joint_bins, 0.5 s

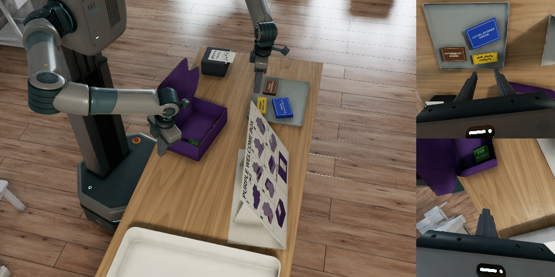R joints 102 43 -115 94 -74 82 -24, 592 -302 172, -21 -2 -98, 92 -34 -19, 0. L joints 92 32 -107 79 99 -76 -110, 683 222 121, -8 -3 -100, 43 -90 0, 51. Torso joints 833. Base. Camera 1326 -1055 1345, -39 55 -73, 84 54 -4

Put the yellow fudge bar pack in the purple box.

128 128 128 128 128 128 128 1 107 117 129 97 122 138 110 216 128 128 128 128
